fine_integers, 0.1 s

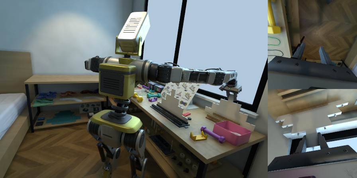R 530 -674 199, 37 -30 -88, 63 78 0, 36. L 501 330 152, 0 0 -100, -63 77 0, 50. Base. Camera -675 -351 471, 89 37 -25, 40 -91 8
52979,-67425,19914,8895,25148,-2233,3573,50135,32954,15235,-10553,29579,56,5000,0,0,0

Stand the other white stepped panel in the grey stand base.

52976,-67226,22913,8885,25127,-2209,2537,50107,32993,15245,-10552,29576,44,5000,1,-7,2
